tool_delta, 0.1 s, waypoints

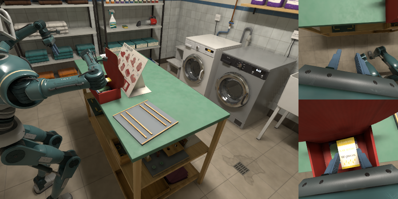R -289 570 1041, 34 92 22, 56 0 -83, 49. L -687 478 1278, 27 96 9, 24 2 -97, 40. Base. Camera 697, 2 57 82, 100 -4 0

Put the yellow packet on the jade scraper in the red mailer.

R496434523502501497495 L500500500 B500500500
